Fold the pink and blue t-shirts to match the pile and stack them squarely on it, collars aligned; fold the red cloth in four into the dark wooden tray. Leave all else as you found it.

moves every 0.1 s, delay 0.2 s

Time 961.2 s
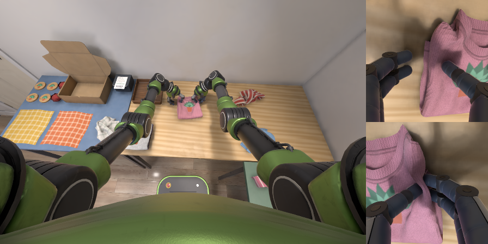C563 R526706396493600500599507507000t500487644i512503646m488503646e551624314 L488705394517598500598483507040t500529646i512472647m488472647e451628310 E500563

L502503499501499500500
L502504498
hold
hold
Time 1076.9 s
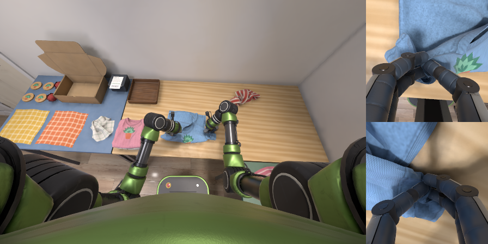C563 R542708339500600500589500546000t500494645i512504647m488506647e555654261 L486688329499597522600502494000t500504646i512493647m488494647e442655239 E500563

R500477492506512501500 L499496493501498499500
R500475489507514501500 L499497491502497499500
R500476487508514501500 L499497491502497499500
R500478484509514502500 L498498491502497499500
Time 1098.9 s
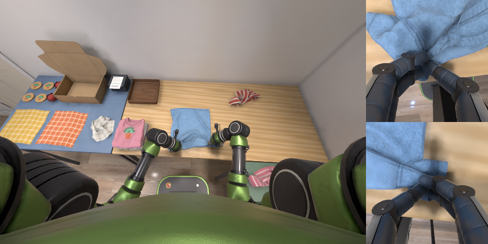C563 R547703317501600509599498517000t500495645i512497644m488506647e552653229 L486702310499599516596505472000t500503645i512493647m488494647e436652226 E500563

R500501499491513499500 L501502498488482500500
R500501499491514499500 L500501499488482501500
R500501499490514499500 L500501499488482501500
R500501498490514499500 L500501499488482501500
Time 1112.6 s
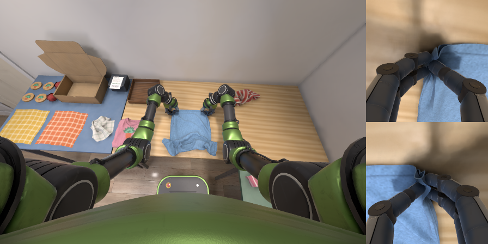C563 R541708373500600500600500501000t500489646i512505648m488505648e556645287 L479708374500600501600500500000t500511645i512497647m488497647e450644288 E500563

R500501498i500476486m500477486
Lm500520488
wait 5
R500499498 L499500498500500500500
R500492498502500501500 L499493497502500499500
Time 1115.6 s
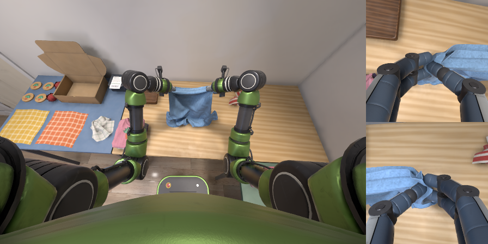C563 R539637366493584554600505504000t500492645i512504647m488504647e556650275 L478637366506584554600494497000t500508644i512498646m488498646e448650274 E500563

R499448510507500500500 L500448509508500500500
R500449513507500500500 L500449513507500500500
R500456513506500500500 L500456514506500500500
R500465511505500500500 L499465512505500500500
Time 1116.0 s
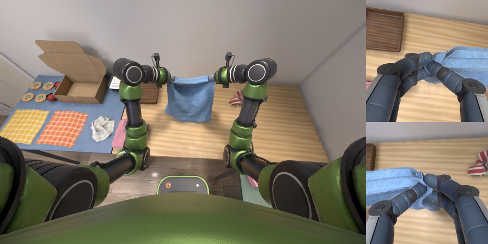C563 R538620368493579561600505504000t500492645i512504647m488504647e557647284 L477620367506579562600495496000t500508644i512499646m488498646e449647283 E500563

R500479507 L499479507
L499489502
R499496500
hold
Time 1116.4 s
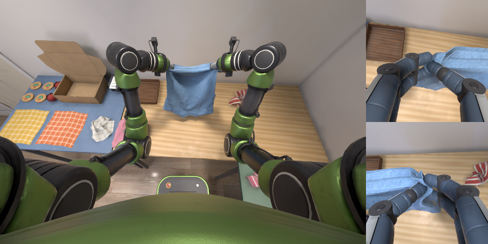C563 R538607372493575566600505505000t500492645i512504647m488504647e557641294 L477608371507575566600495496000t500508644i512499646m488498646e450642293 E500563

L500499499
R500499499
hold
hold
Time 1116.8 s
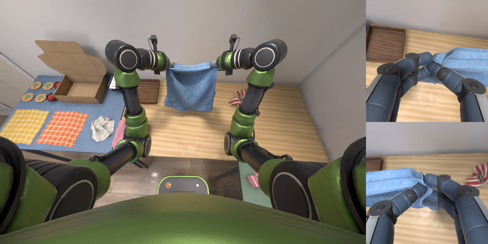C563 R538607372493575566600505505000t500492645i512504647m488504647e557641295 L477607372506574566600495496000t500508644i512499646m488498646e450641293 E500563

hold
hold
hold
hold
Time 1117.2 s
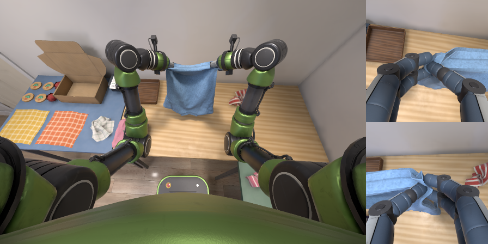C563 R538607372493575566600505505000t500492645i512504647m488504647e557641294 L477607372506574566600495496000t500508644i512499646m488498646e451641293 E500563

hold
hold
hold
hold
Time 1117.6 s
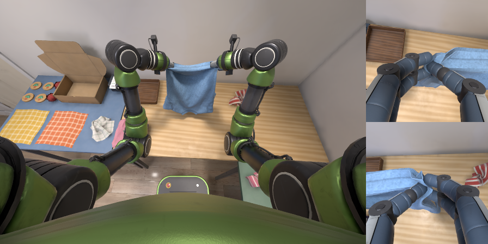C563 R538607372493575566600505505000t500492645i512504647m488504647e557641295 L477607372506574566600495496000t500508644i512499646m488498646e451641293 E500563

hold
hold
hold
hold
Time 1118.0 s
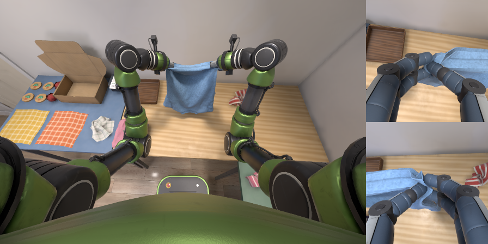C563 R538607372493575566600505505000t500492645i512504647m488504647e557641295 L477607372506574566600495496000t500508644i512499646m488498646e451641293 E500563

hold
hold
hold
hold
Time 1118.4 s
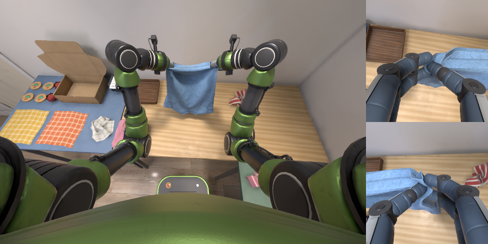C563 R538607372493575566600505505000t500492645i512504647m488504647e557641294 L477607372506574566600495496000t500508644i512499646m488498646e451641293 E500563

hold
hold
hold
hold
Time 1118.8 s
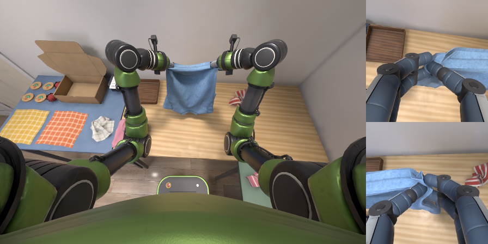C563 R538607372493575566600505505000t500492645i512504647m488504647e557641295 L477607372506574566600495496000t500508644i512499646m488498646e451641293 E500563

hold
hold
hold
hold
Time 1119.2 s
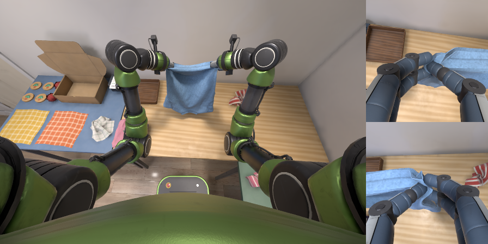C563 R538607372493575566600505505000t500492645i512504647m488504647e557641295 L477607372506574566600495496000t500508644i512499646m488498646e451641293 E500563

hold
hold
hold
hold
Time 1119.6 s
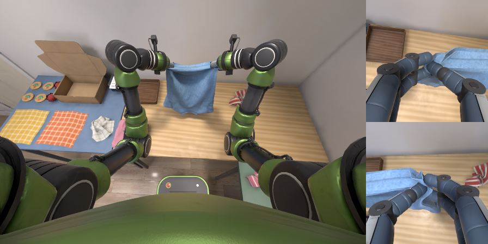C563 R538607372493575566600505505000t500492645i512504647m488504647e557641295 L477607372506574566600495496000t500508644i512499646m488498646e451641293 E500563

hold
hold
hold
hold
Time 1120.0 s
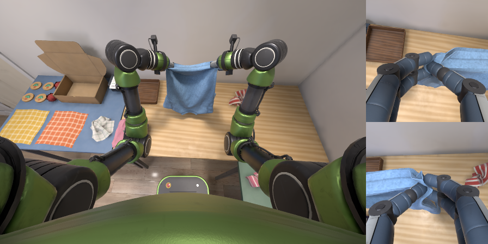C563 R538607372493575566600505505000t500492645i512504647m488504647e557641295 L477607372506574566600495496000t500508644i512499646m488498646e451641293 E500563

hold
hold
hold
hold
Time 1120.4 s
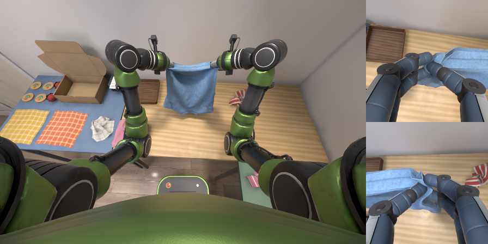C563 R538607372493575566600505505000t500492645i512504647m488504647e557641295 L477607372506574566600495496000t500508644i512499646m488498646e451641293 E500563

hold
hold
B498500500
B490500500
B478500500
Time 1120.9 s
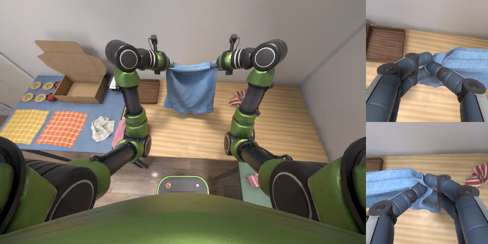C563 R538607372493575566600505505000t500492645i512504647m488504647e557641294 L477607372506574566600495496000t500508644i512499646m488498646e451641293 E500563

B465500500
L500496492 B453500501
B444500501
B437500501
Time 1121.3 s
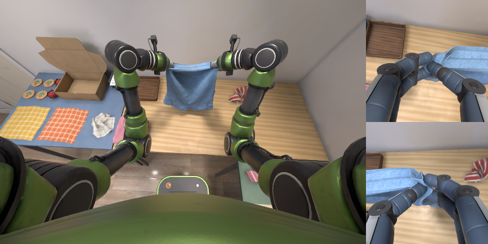C563 R538607371493575566600505505000t500492645i512504647m488504647e557641294 L477607370506575566600495496000t500508644i512499646m488498646e451641293 E500563

B433500500
B432500501
B433500501
B437500501
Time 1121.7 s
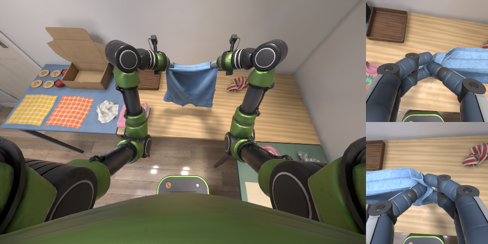C563 R538606372493575566600505505000t500492645i512504647m488504647e557641298 L478607372507574566600495496000t500508644i512499646m488498646e451641297 E500563

B442500500
B451500500
B461500500
B473500500
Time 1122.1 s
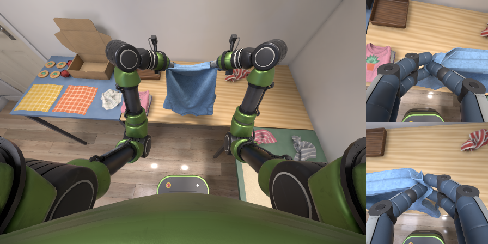C563 R538606373493575566600505505000t500492645i512504647m488504647e557641298 L478607372507574567600495496000t500508644i512499646m488498646e451641297 E500563

B485500500
hold
hold
hold
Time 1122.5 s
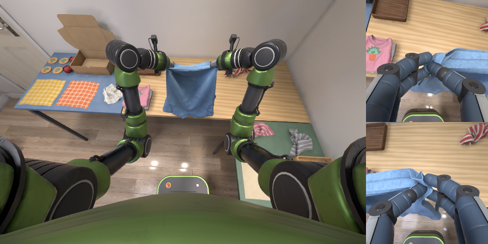C563 R538606373493575566600505505000t500492645i512504647m488504647e557641297 L477606373506574567600495496000t500508644i512499646m488498646e451641295 E500563

hold
hold
hold
hold
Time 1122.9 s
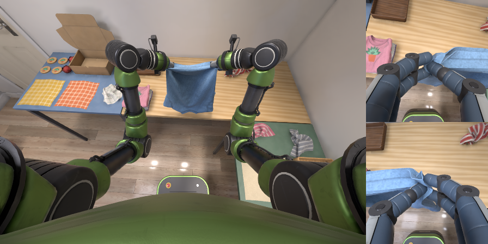C563 R538607372493575566600505505000t500492645i512504647m488504647e557641294 L477607372506575566600495496000t500508644i512499646m488498646e451641293 E500563

hold
hold
hold
R502499492 L501499492
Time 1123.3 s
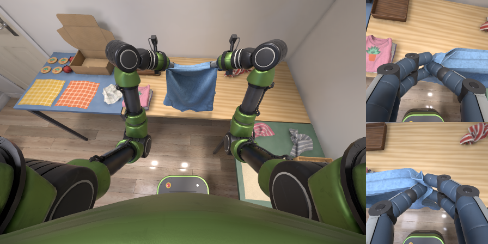C563 R538607372493575566600505505000t500492645i512504647m488504647e557641295 L478607372506574566600495496000t500508644i512499646m488498646e451641294 E500563

R504499485 L503499486
R506501477 L506501478
R508502472 L508502473
R509505471501500500500 L509504472
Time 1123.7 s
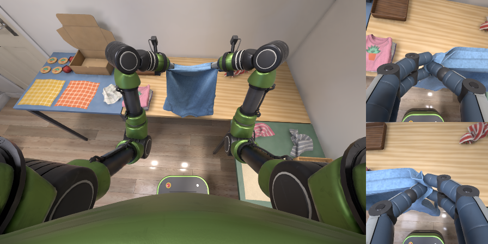C563 R539607370493575566600505505000t500492645i512504647m488504647e558641294 L478607370506574566600495496000t500508644i512499646m488498646e451642292 E500563

R509507472 L508507473
R507512475499500501500 L507512476499501500500
R506516479497500500500 L506516479498501500500
R504518484 L505518484497500500500
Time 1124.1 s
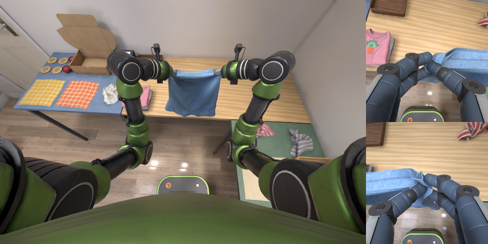C563 R542608362493574567600505505000t500492645i512504647m488504647e559645288 L481608362506574567600495496000t500508644i512499646m488498646e452644288 E500563

R503517488497500500500 L503517488497500500500
L502512493
R501506496
hold
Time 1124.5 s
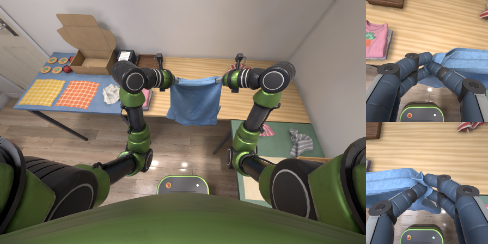C563 R543614357493576564600505505000t500492645i512504647m488504646e559648281 L482614357507576564600495496000t500508644i512499646m488498646e452647281 E500563

hold
hold
hold
hold
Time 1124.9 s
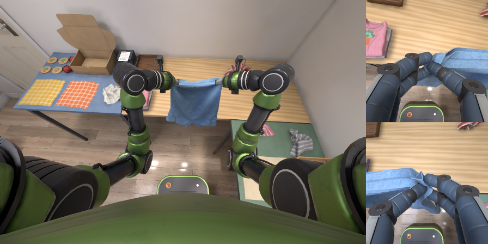C563 R544615356493577564600505505000t500492645i512504647m488504646e559648279 L483615356507577564600495496000t500508644i512499646m488498646e452648279 E500563

hold
R499502506 L499502505
R499506513499500500500 L499506513499500500500
R499512524498500500500 L498512523498500500500
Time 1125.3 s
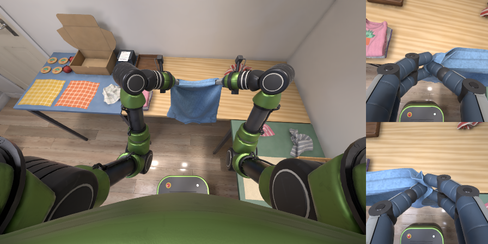C563 R544615356493577564600505505000t500492645i512504647m488504646e559648280 L483615356507577564600495496000t500508644i512499646m488498646e452648279 E500563

R498517531497500500500 L498517532497500500500
R497521536497500500500 L497521536497500500500
R496523537497500500500 L496524537497500500500
R495525536 L495525536498500499500
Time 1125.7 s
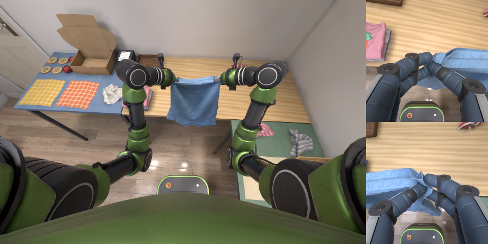C563 R543619364493578562600506504000t500492645i512504647m488504647e559648281 L482619364507578562600495496000t500508644i512499646m488498646e451647281 E500563

R495526535498500500500 L494527534498500499500
R494527534498500500500 L494528534498500500500
R494528534498500500500 L494528534498500500500
R494529534498500500500 L495529534497500500500
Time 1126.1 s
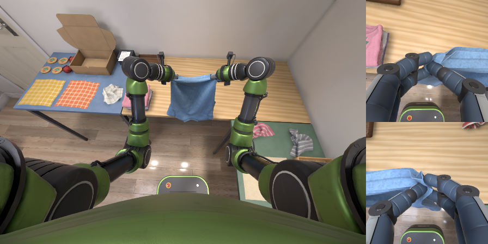C563 R542628376493580559600506504000t500492645i512504647m488504647e558647284 L481628376507580559600494496000t500508644i512499646m488498646e450646284 E500563

R495529534497500500500 L495529534497500500500
R496529534497500500500 L495529534497500500500
R495528534497500500500 L495528534497500500500
R495528533497500500500 L495529533497500500500
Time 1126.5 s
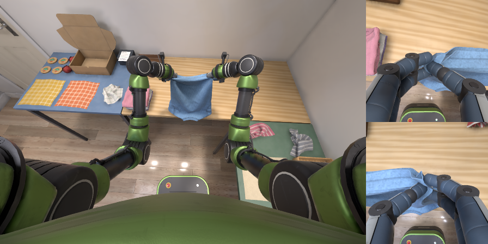C563 R540637387493582557600506504000t500492645i512504647m488504647e557645287 L479637387507582556600494496000t500508644i512499646m488498646e449645287 E500563

R495528533497500500500 L495529533497500500500
R496529533497500500500 L495529533497500500500
R496529532497500500500 L495528532497500500500
R496525527497500500500 L496525527497500500500
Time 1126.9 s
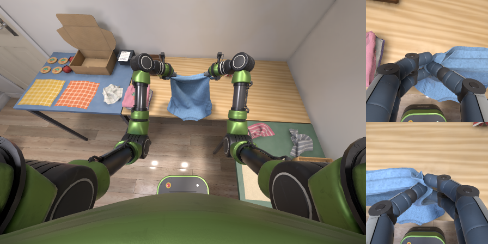C563 R539647398493584553600506504000t500492645i512504647m488504647e557642292 L478647398507584553600494496000t500508644i512499646m488498646e449642292 E500563

R497519521 L497520521
R498511512499501500500 L498512512499500500500
R499505505
hold
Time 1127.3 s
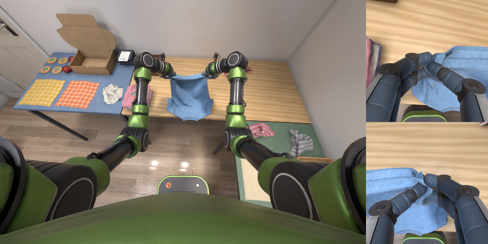C563 R537655407493586550600506504000t500492645i512504647m488504647e556638298 L476655407507586550600494496000t500508644i512499646m488498646e448638298 E500563

R500499499500500500500
hold
R500499499
hold
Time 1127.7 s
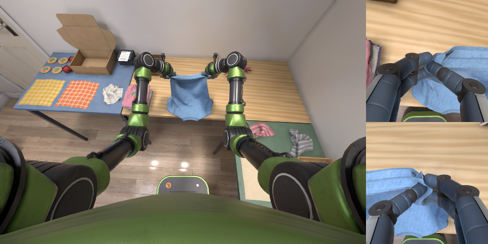C563 R537656408493586550600506503000t500492645i512504647m488504647e556638299 L476656408507586550600494496000t500508644i512499646m488498646e448638299 E500563

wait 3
R500499498 L500499498
R500499497 L500499497 B501500500
R500499496 L500499496 B503500500
R499499495 L500499495 B504500500
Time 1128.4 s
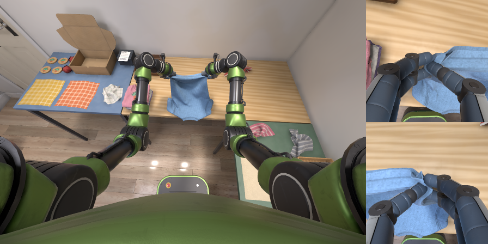C563 R537656408493586550600506503000t500492645i512504647m488504647e556638299 L476656408507586550600494496000t500508644i512499646m488498646e448638299 E500563

R499500495 L500500495 B505500500
R499500493 L500500493 B505500500
R500499491 L500499491 B506500500
R500499489 L500499489 B507500500
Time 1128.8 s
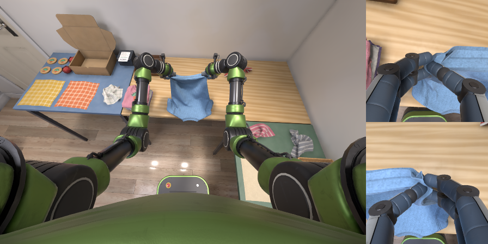C563 R537656407493586550600506503000t500492645i512504647m488504647e556638298 L476656407507586550600494497000t500508644i512499646m488498646e448638298 E500563

R500499488 L500498489 B508500500
R500499488 L500499488 B509500500
R500500487 L500500487 B510500500
R500499486 L499500486 B511500500
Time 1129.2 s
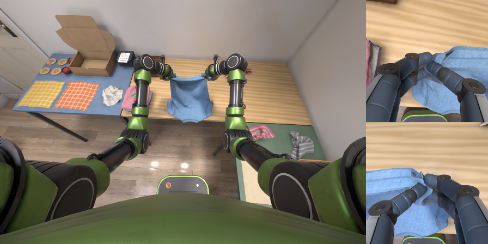C563 R537656405493586550600506503000t500492645i512504647m488504647e556640296 L476656404507586550600494496000t500508644i512499646m488498646e448640296 E500563

R500499485 L499499485 B511500500
R499499484 L499499483 B512500500
R499499483 L500499482 B513500500
R499499482 L500499482 B514500500
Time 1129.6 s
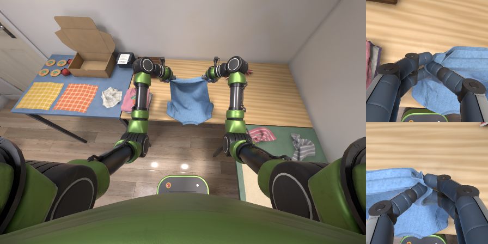C563 R537656400493586550600506503000t500492645i512504647m488504647e556642293 L476656400507586550600494497000t500508644i512499646m488498646e448642293 E500563

R500500481 L500500482 B514499500
R500500480 L500500481 B515499500
R500499479 L500499479 B516500500
R500499479 L500499478 B516500500
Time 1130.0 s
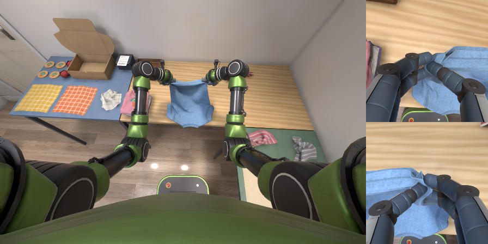C563 R537656395493586550600506503000t500492645i512504647m488504647e556644289 L476656395507586550600494496000t500508644i512499646m488498646e448644289 E500563

R499499479 L499499478 B516500500
R499499478 L499500478 B517500501
R500499476 L500499477 B518500501
R500500476 L499500477 B518500500
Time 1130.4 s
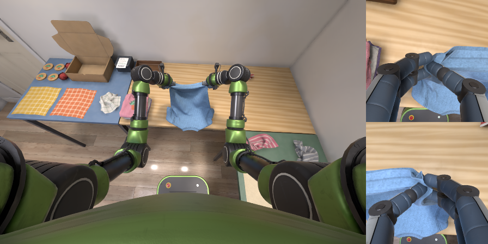C563 R537656389493586550600506503000t500492645i512504647m488504647e556647284 L476656388507586550600494496000t500508644i512499646m488498646e448647283 E500563

R500500477 L499500477 B517500500
R500499476 L499499476 B518500500
R499499475 L499499475 B518500500
R499499475 L500499475 B519500500
